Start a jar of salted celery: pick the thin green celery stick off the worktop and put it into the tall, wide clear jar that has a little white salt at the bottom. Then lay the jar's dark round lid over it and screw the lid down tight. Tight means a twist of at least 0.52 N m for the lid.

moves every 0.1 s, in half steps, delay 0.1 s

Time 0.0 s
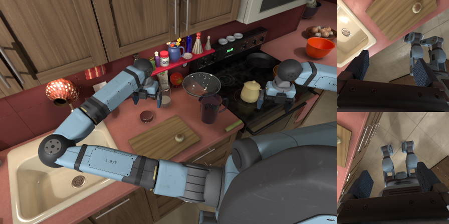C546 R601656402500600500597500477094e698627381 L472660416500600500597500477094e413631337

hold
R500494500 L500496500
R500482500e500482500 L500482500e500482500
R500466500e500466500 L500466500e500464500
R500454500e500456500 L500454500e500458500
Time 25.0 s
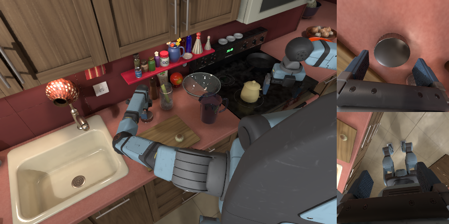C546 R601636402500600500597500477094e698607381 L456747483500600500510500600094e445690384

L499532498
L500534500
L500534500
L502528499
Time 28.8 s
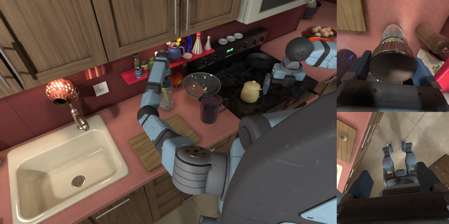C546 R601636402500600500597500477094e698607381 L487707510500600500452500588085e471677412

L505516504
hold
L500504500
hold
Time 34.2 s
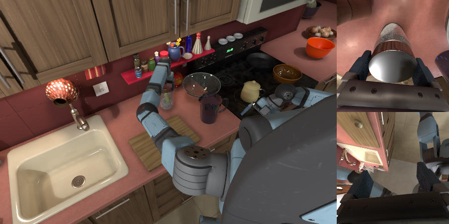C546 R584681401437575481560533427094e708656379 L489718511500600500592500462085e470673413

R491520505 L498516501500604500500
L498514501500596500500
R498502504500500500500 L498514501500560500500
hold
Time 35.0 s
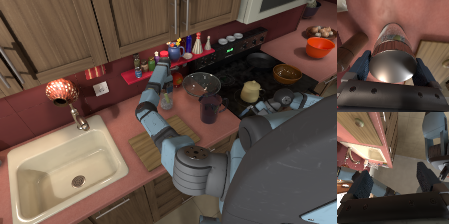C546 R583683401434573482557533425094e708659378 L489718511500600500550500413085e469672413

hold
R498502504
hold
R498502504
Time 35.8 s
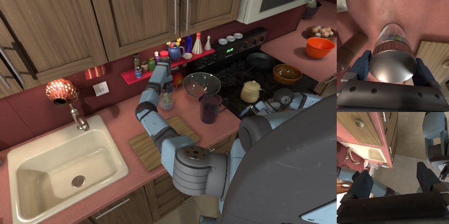C546 R583683401434573482557533425094e708659378 L489718511500600500550500413085e469672413

R489514504497506506500 L500500500
R476526507492512514500 L502486495
R469536506488516519500 L509466479502496499500
R465542504487518521500 L518444462502490499500
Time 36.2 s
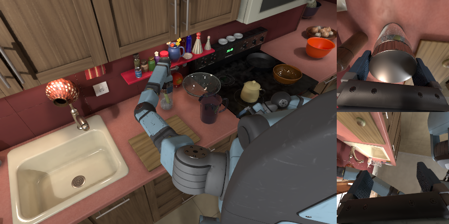C546 R579687403428567483550533420094e707663378 L489717510500600500550500414085e468672412

R463546500486520524500 L528436443500484500500e453492474
R461548504485522527500 L534434430500482500500
R460550507485522527500 L538446421499480498500
R460550507485522527500 L540456416499478498500
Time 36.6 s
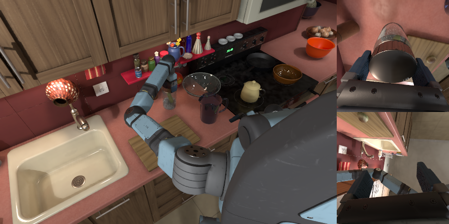C546 R571698404415551488531531410094e704678374 L495705497500600501561501420085e458672406

R460550507485522527500 L542468412499478498500
R462550506485522527500 L545474408499480498500
R462550506484522525500 L545482405500480500500
R461548508484522525500 L544486406500478500500
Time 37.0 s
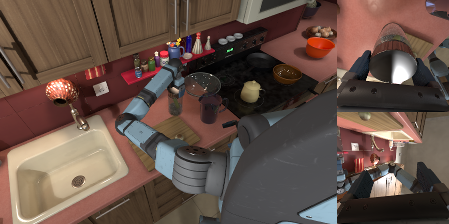C546 R562709405405531498509523403094e698695367 L505700477500600501573501431085e449674398

R462548510485522527500 L544488406499478498500
R463550507485522527500 L544486406497478499500
R464548506484522525500 L545486405498478501500e476490482
R467544507486520524500 L546486407500478500500e473476485
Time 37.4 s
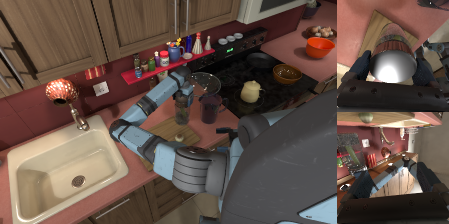C546 R552721408401511513488509401094e685718352 L515699454499600501585501447085e442676390

R472538507488518520500 L546488407499478498500e481488488
R478530506490514515500 L544488406499478498500
R488516502496508509500 L544490406500478500500e493496495
L545490408500478500500e494488501
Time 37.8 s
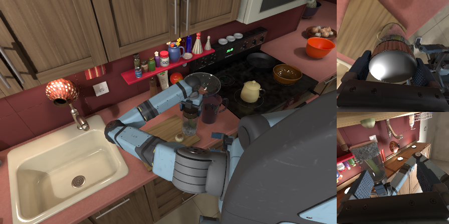C546 R547728409403501522478500403094e675728342 L524698436500600501592500460085e439675388

R502500499500500500500 L544492411499480498500e502498503
L541492415499482498500e507498508
L535494427500484500500e507490512
L525494447500486500500e507492512
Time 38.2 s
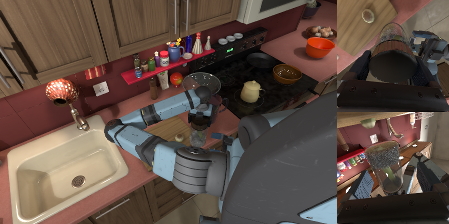C546 R547728409403500523477500403094e674729340 L533697417500600501597500474085e439674389

L514494472e507498508
L507494492e505502504
Le501500502
hold
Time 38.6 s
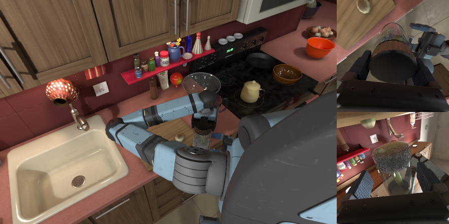C546 R547728409403500523477500403094e674729340 L536697411500600500598500479085e440673390

hold
hold
R501498497
R500498496
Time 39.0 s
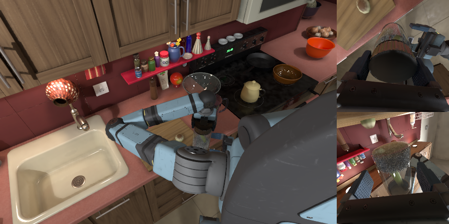C546 R547728409403500523477500403094e674729340 L536697412500600500598500479085e440673390

R501498497
hold
hold
hold
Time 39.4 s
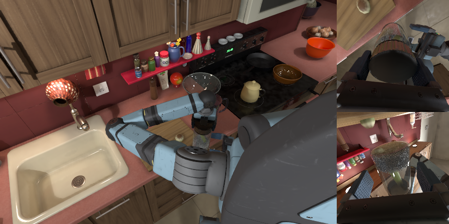C546 R547727409403500523477500403094e674729340 L536697412500600500598500479085e440673390

hold
hold
hold
hold
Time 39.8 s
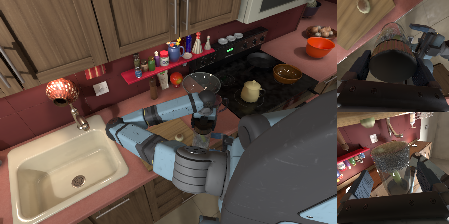C546 R547728409403500523477500403094e674729340 L536697412500600500598500479085e440673390

hold
hold
R497500499
R486500503
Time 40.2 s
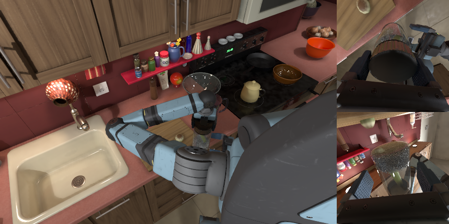C546 R547728409403500523477500403094e674729340 L536697412500600500598500479085e440673390

R473500506
R464498509
R463500512
R466498510
